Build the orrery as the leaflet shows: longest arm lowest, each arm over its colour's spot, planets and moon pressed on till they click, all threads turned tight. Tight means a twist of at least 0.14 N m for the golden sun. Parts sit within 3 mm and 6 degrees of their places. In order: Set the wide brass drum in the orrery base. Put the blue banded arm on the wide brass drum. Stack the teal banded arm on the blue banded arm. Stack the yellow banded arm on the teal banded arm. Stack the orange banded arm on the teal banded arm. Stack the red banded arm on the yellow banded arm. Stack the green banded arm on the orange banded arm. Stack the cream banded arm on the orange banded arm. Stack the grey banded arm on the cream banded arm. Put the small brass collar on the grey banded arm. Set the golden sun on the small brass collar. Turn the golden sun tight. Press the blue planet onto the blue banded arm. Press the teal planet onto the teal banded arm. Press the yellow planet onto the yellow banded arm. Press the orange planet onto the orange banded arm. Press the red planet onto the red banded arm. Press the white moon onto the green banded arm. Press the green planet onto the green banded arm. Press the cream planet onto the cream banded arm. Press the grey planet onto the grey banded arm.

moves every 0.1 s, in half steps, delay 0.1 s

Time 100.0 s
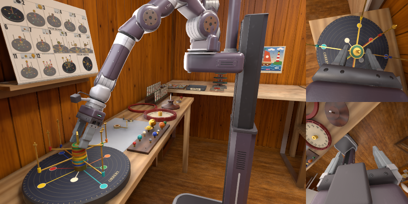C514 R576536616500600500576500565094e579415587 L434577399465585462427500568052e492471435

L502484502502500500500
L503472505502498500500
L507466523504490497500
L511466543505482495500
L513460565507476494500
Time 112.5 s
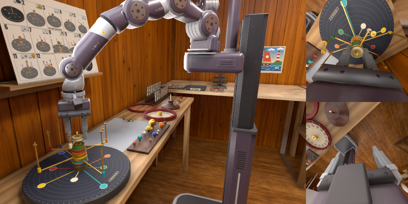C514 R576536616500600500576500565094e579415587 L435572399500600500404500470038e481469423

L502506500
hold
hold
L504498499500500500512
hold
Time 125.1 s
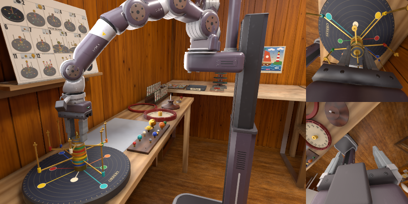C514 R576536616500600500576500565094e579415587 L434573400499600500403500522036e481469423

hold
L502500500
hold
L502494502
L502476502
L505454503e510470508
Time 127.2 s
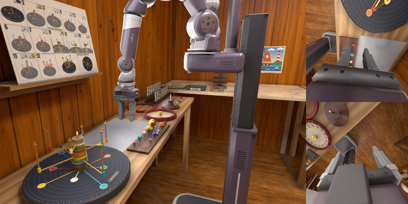C514 R576536616500600500576500565094e579415586 L473571445500600500408500539038e492446448

Re500498508 L567530578500508500496e535524562
L567530578502508500500e532526565
L567530578500508500500e511524573
L567532578500508500500e499526584
L560536576502508500500e511534584
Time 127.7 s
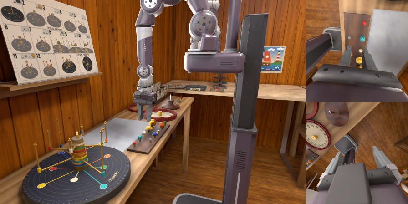C514 R576536616500600500576500565094e579415587 L491579467499600499411500546034e497452466

L549546561502508500500
L537554543502506500497
L521554524
L508548509
L500530500
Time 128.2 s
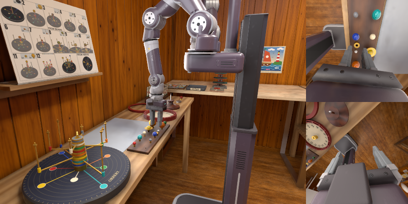C514 R576536616500600500576500566094e579415587 L503592481500600499414500551031e500465483

hold
hold
L502498500
hold
hold
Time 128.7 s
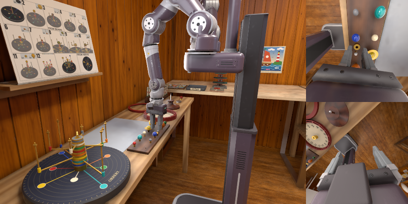C514 R576536616500600500576500565094e579415587 L503596481500600500414500551031e500469484

hold
hold
L500500498
L497500496
L497500496
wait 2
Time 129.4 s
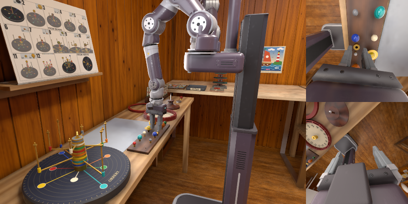C514 R576536616500600500576500565094e579415587 L503596481500600500414500551031e499469483

L502500498
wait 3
L502514498
L504528497
L504532497
L502530500
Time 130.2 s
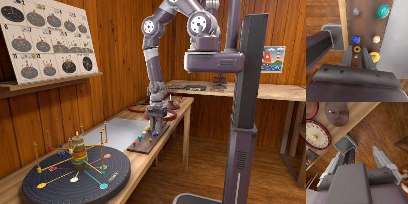C514 R576536616500600500576500565094e579415587 L503600481500600499414500551031e499472483

L500520500
L500508498
hold
hold
L502498498500500500469
hold
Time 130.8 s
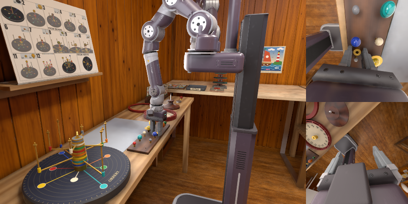C514 R576536616500600500576500565094e579415587 L503604481500600500414500551031e499477484

hold
hold
L500496498
L500482498
L502464498
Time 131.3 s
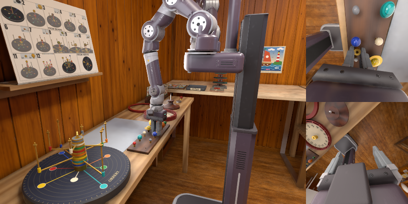C514 R576536616500600500576500565094e579415587 L503603481500600499414500551021e499477484

L502444498
L499428496
L487426486500496500500
L470432473500490500500
L451440459500486498500
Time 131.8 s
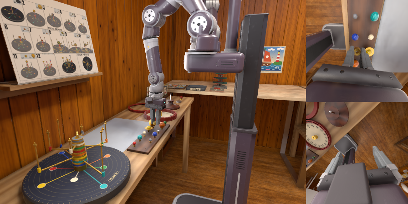C514 R576536616500600500576500565094e579415587 L501586479499600500413499549021e500461481

L436446448500482498500
Re500500498 L427454441500478500500e459456441
Re499500496 L424460438500478500500e452464444
L424464438500478500500e474472444
L424464438498476500500e495478444
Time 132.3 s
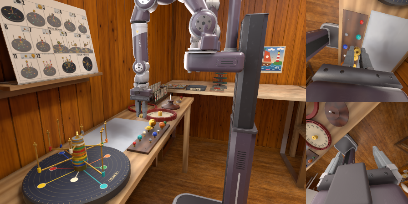C514 R576536616500600500576500565094e579415587 L483573465500600500405500532021e492447465

L425464433500476500500e495482446
Re498494511 L428466427500476500500e498492468
L430468424498476500500
L433470422498476500500
L437476419500476500500
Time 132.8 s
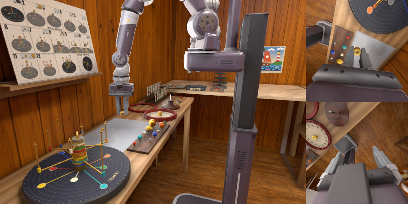C514 R576536616500600500576500565094e579415588 L464565447500600500401500511021e491443451

L438476415500476500500
L441478412498476500500
L445482411498476502500
L449484410498476502500
L451484408498476500500
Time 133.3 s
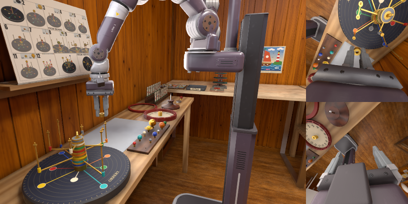C514 R576536616500600500576500565094e579415588 L448559425500600500401500489021e487445438

L453484408498476500500
L456488411498478500500
L463496428498482500500
L473504446498486502500
L483516467498490502500
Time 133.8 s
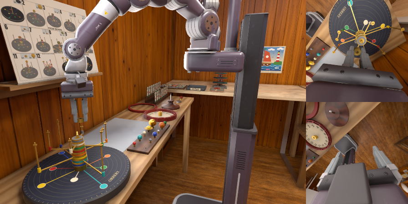C514 R576536616500600500576500565094e579415588 L436557403501600500405501470021e484454426

L493524483
L499518494
hold
hold
hold
hold
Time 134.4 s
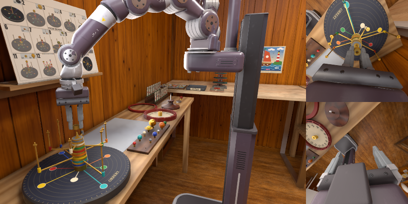C514 R576536616500600500576500565094e579415588 L434561400500600499406500467021e483460424

hold
L504496501
hold
hold
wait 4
L502508500
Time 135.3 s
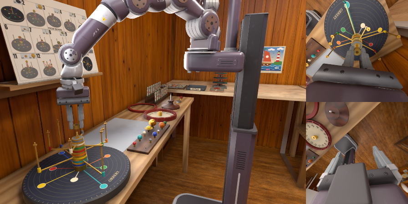C514 R576536616500600500576500565094e579415588 L434561400500600499406500467021e483459424

L502518500
L502520500
L502518500
L502516500
L502516502
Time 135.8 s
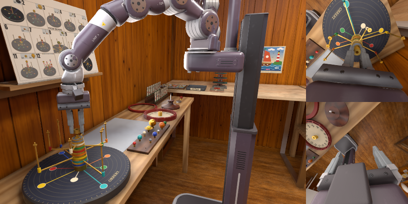C514 R576536616500600500576500565094e579415588 L434566400500600499406500467021e482463423

L502516500
L502514500
L502508500
hold
hold
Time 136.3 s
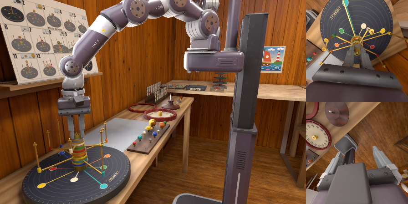C514 R576536616500600500576500565094e579415588 L434570400500600499406500467021e482467423

L504500499500500500512
hold
L502498500
hold
L502486502500498500500
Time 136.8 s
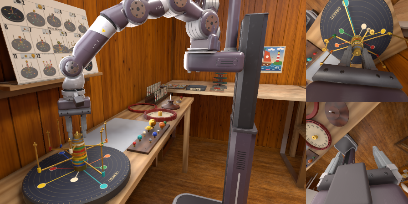C514 R576536616500600500576500565094e579415588 L435570400500600499406500467033e482467423

L502468502500492500500
L504452509500486500500
L510444520500480500500
L518450537502476500500
L524466556502472500500
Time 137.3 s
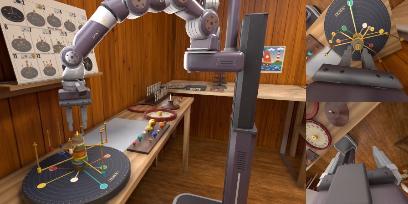C514 R576536616500600500576500565094e579415588 L435561402500600499409500458033e483458425

L529486574502468500500
L534502585500466500500
L537510591500464500500
L539512592502464500500
L539512592502464500500
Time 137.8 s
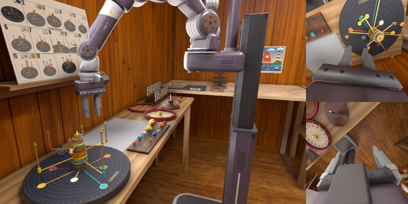C514 R576536616500600500576500565094e579415588 L443558422500600499426499433033e485447436

L539512590502464500500
L543516589502464500500
L544518589502464500500
L546518587504464499503
L548520584504464499500
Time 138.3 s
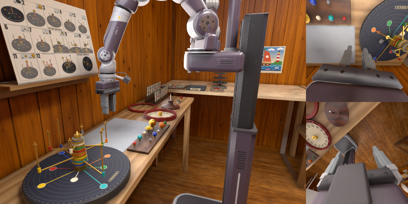C514 R576536616500600500576500565094e579415588 L453562446500600499453499412033e487444450

L552524583502464500500
L553526581502464500500
L557528580502464500505
L559530580502464500500
L563532577502464500503
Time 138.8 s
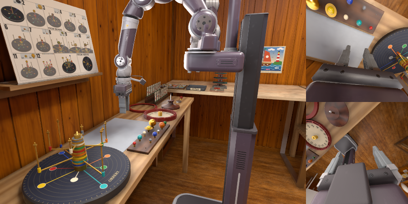C514 R576536616500600500576500565094e579415588 L467569469500600499486499401041e489445465

L564534575502464500500
L566534572502466500503
L566534572502466500500
Re500500498 L566536572502464500503e545534560
Re500500500 L566536572502464502500e554536556
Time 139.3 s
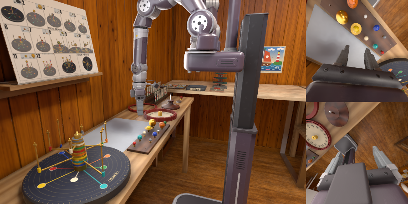C514 R576536616500600500576500565094e579415588 L484578489501600499519499402047e495452483

L562534567502468500500
L552534555502472500500
L535538540502478500500
L517538521502484500500
L504528509502490502503
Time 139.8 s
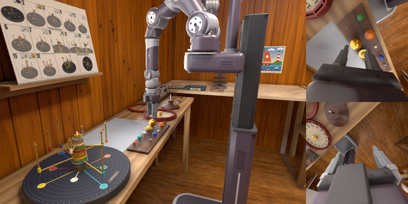C514 R576536616500600500576500565094e579415588 L498588505501600499545499411050e505461498

L500512502
L500502500
hold
hold
hold
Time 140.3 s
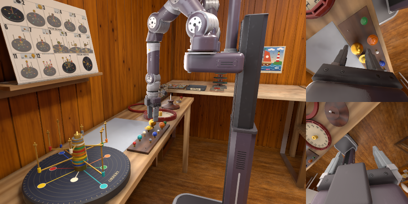C514 R576536616500600500576500565094e579415588 L499592506500600500549500413053e506465499

hold
hold
hold
L501500496
hold
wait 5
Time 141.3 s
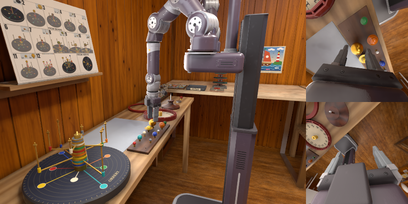C514 R576536616500600500576500565094e579415588 L499592506500600500549500413053e506465499

L499514494
L496528493
L497532495
L497530496500500500500
L500520498
